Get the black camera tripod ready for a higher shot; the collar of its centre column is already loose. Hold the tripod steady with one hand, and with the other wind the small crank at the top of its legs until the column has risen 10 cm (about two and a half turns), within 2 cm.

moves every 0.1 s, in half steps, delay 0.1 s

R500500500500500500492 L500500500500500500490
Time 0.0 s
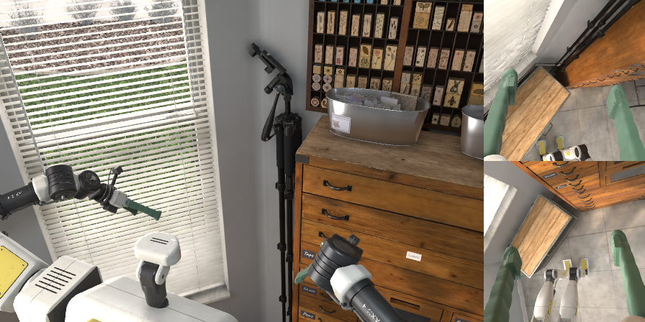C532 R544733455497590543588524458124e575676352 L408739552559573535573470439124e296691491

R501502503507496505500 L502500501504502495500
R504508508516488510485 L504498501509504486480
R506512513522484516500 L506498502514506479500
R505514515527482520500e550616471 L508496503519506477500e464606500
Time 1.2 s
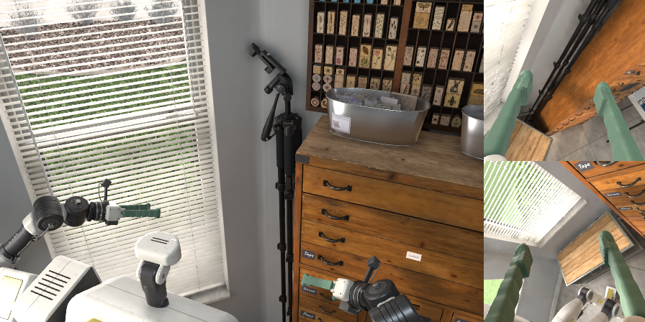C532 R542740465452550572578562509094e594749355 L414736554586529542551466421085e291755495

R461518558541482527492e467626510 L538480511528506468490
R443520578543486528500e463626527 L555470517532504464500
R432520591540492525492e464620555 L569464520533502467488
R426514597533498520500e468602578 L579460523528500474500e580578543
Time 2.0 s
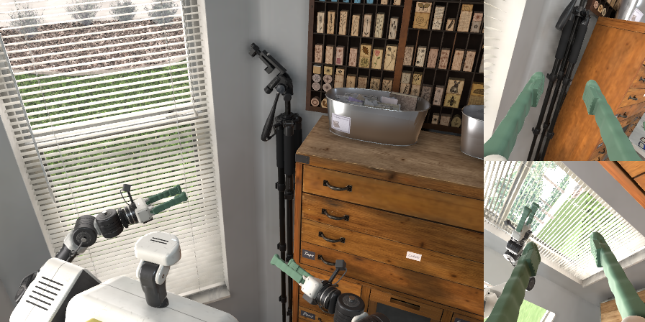C532 R516746501441502580560567543064e580791384 L442722562588485545542482411048e320784510

R436500603503524492492 L583458523505490504488
R445498610500530489500 L584458525504488506500
R454498613497536484500 L582460525504488508500
R465494613495540479500 L579460521501488509500
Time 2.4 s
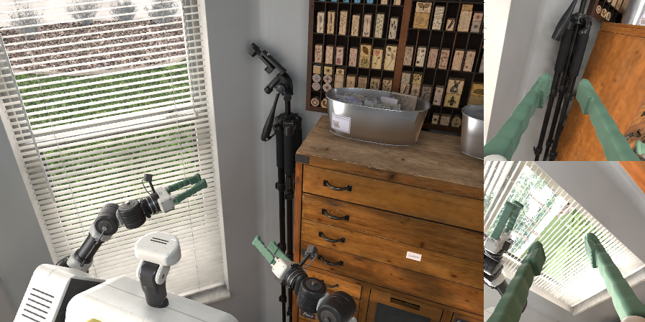C532 R504746525458505591573562530056e570796414 L460713567585486551549488414036e343780526

R478490611495542473500 L577460523500488511500
R497488611494544468500 L575460522500488511500
R513486608495546466500 L572462523500488511500
R523486591494542468500 L565466521499488508500
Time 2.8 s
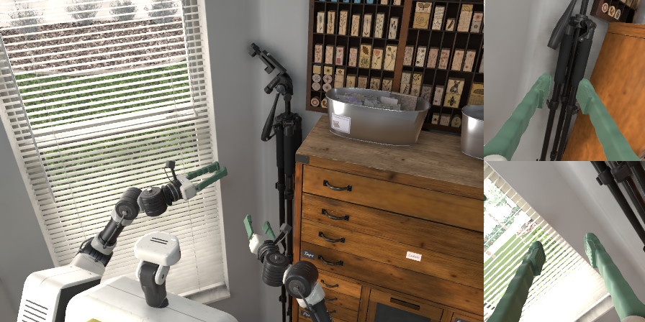C532 R502743548490514599589545503056e557789442 L477704572581491558557492418036e363768536

R531488574495536471500 L554470517499490508500
R538486566497532471500e545388546 L549472513499490508500
R552486565499532468500e543376541 L552472514500490506500
R562484566499534466500e530372540 L557470518500492506500
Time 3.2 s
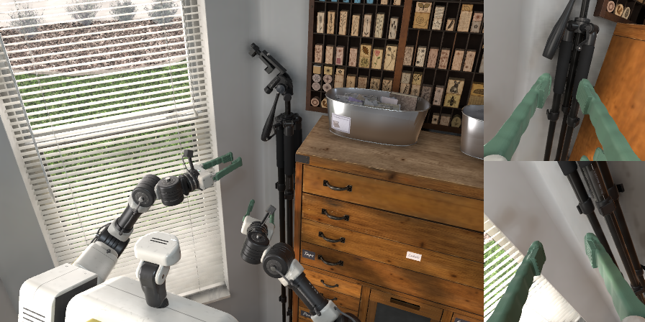C532 R508741564517516597595525479056e562769453 L488698575577496564563495423036e377758540

R569482564500534464500e514374539 L559468520502492507500
R571482559499530466500e504386531 L555470517502490507500
R568482549500524468500e498404523 L550472513500492506500
R554484534502518477500 L537478509501494504500
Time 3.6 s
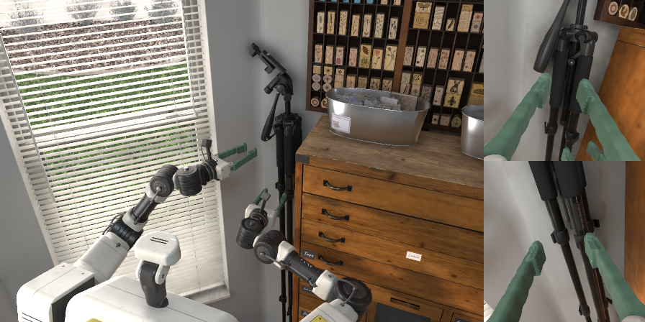C532 R521738575539510591592504460056e563749459 L499692579573499568568498427036e387751540

R536492519501512485500 L523488506501496503500
R516494508 L509494505
R505496504
R502498501
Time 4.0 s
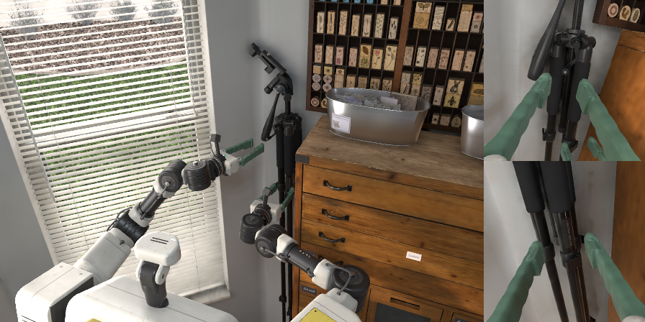C532 R527737579546505588589495454056e562739461 L504690580572500569569500428036e393745540

hold
hold
hold
R513504524500500500496 L521500520500500500495
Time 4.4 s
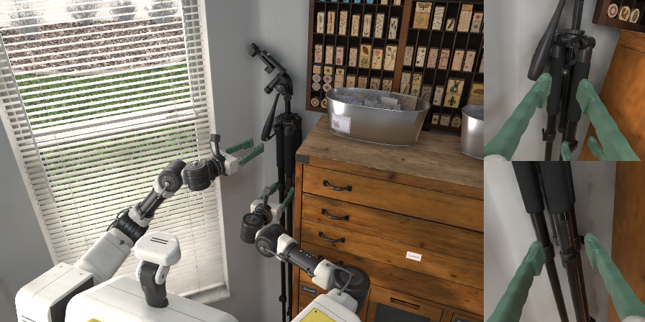C532 R527737579546505588589495454056e562739461 L504690580572500569569500428036e393745540

R526506547500500500492 L541502540500500500492
R530506555 L547502546
R527504550 L542504542
R517502536 L530500530
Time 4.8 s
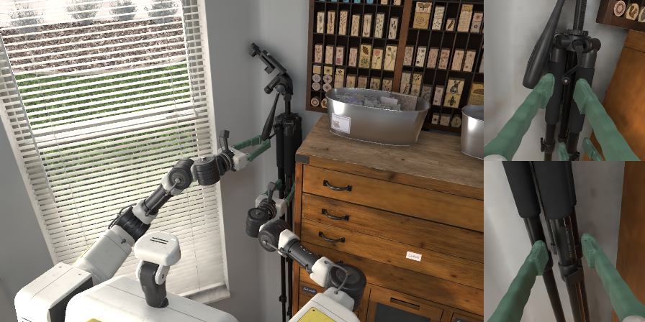C532 R533738590546506588589496454048e559740463 L513690589572500569569500428028e396741540

R510500520 L519500517
R504500508 L508498507
R501500503
hold
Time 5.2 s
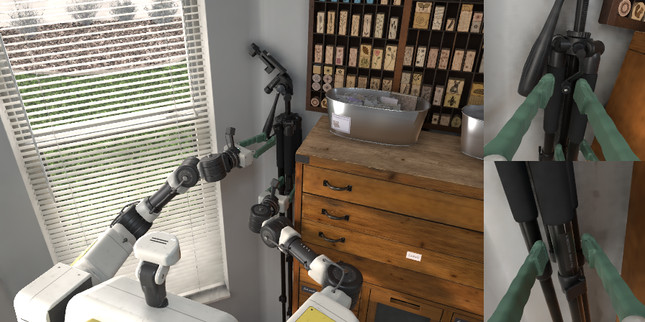C532 R534738592546505588589495454048e558740464 L515690591572500569569500428028e397740540

R500500500500500500460 L500500500500498500481
R500500500500500500460 L500500500
R500500500500500500460
R500500500500500500460
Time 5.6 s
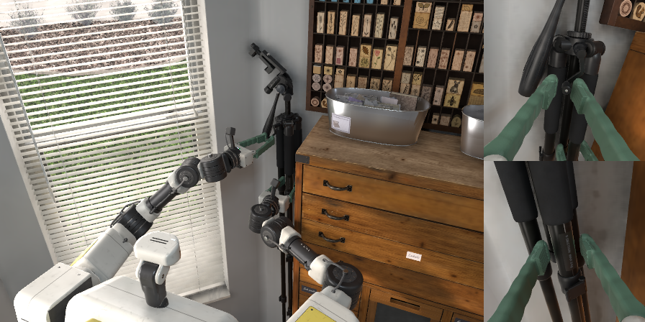C532 R534738592546505588589496454031e558740464 L515690591571500570570500429011e397740540

R500500500500500500470
hold
hold
hold
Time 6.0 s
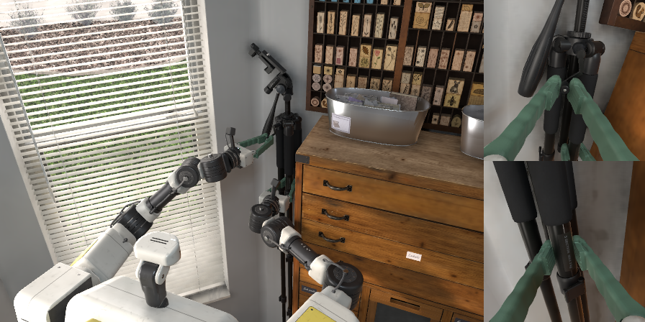C532 R534738592546505588589495454021e558740464 L515690591571500570570500429010e397740540

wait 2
L507504492
L516506484
L527504471
L534498463502502501497e530500492
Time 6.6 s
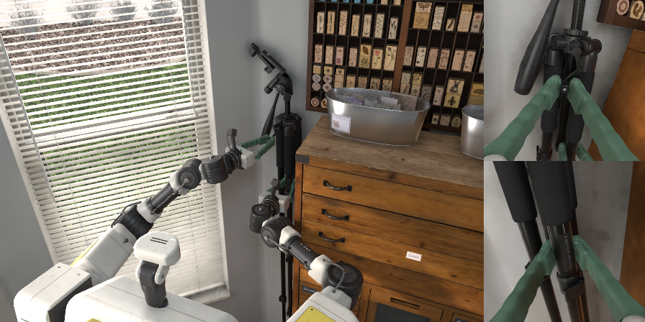C532 R534738592546506588589495454020e558740464 L517691589571500570570500429011e398740539

R499500497 L537482462502502501507
L532468463
L525454471
L516444478
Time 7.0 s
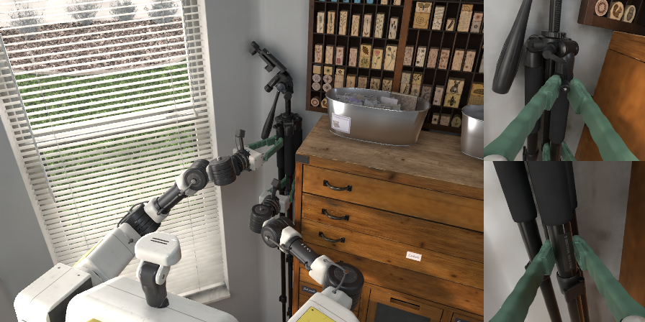C532 R535738592546506588589495454020e559740464 L524686582572500570570500428011e406736537

L505438491
L495436502
L485440514
L476446526
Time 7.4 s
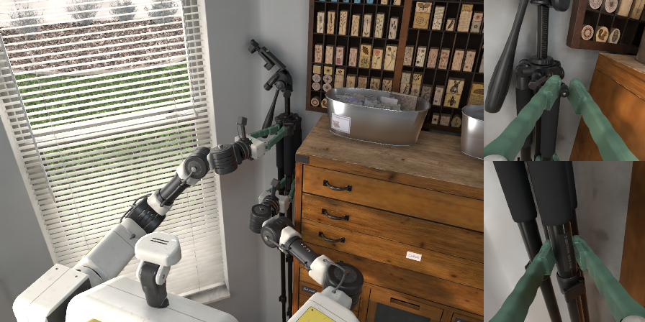C532 R534738592546505588589495454020e558740464 L525675580572500569569501428011e410730536

L467458535
L460472541
L458488547
L458504547e475512510
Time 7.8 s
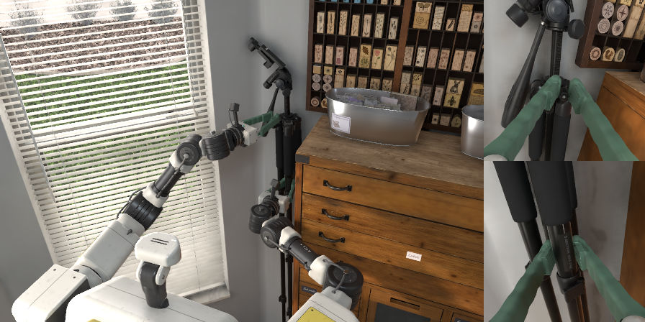C532 R534738592546505589589495454020e558740464 L519666586572499569569500428011e408724536

L461522544
R504500499 L468536537
L474550531
L482558521
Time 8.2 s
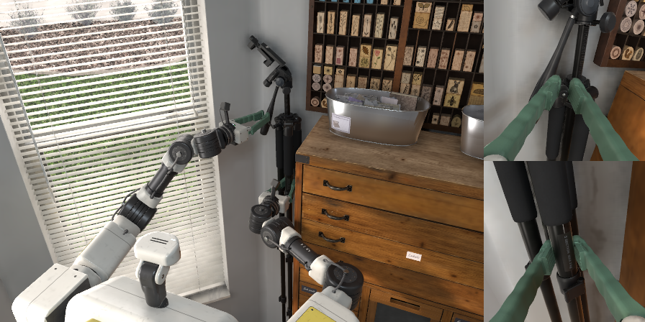C532 R534738592546505589589495454020e559740464 L511670594572499569569500428011e403727538

L495564509
L505566498
L515566486
L525558477
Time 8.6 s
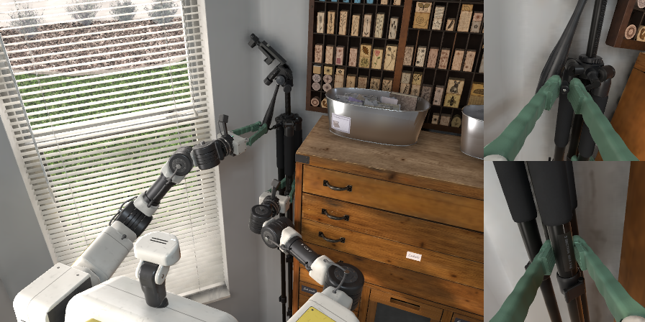C532 R535738592546506588589495454020e559740464 L511684595571500570570500429011e397738540

R497500501 L533546467500502500500
L538534458
L542516453
R496500501 L541500455e533500490
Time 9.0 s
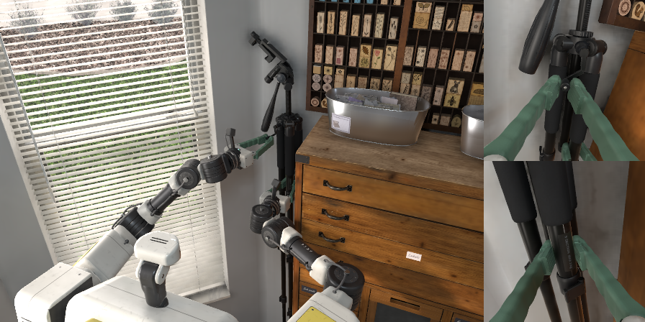C532 R535738592547506588588495454020e559740464 L517691588572500570570499428011e400742539

L538484458
L534472463
L525456471
L517448481
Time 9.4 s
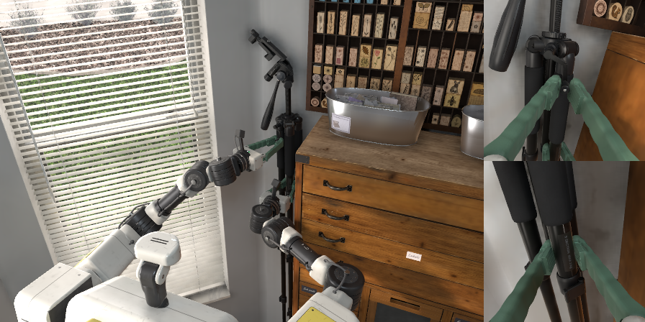C532 R535738592547506588588495454020e559740464 L524686581572500570570500428011e407738536

L506438489
L496436501
R499500497 L485438514
L476448526
